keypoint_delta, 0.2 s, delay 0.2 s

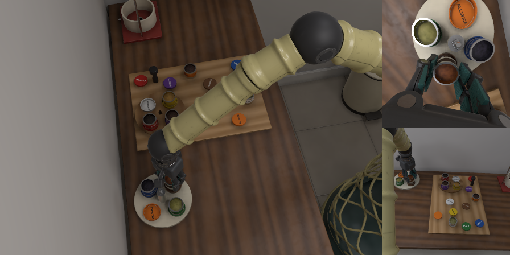R -127 1269 543, 0 100 0, -82 0 58, 45. Base. Camera 1341, -4 87 50, 100 5 0

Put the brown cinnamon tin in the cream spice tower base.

R500525500490501508512501493 B500500500
